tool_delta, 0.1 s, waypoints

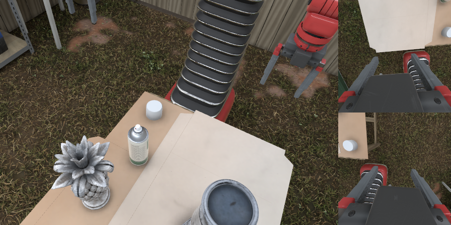R -248 477 768, 0 100 0, -88 0 47, 80. L 331 451 458, 0 100 0, -89 0 47, 80. Camera 1544, 6 79 61, 100 -8 0

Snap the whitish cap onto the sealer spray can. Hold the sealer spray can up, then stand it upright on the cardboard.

L500500502
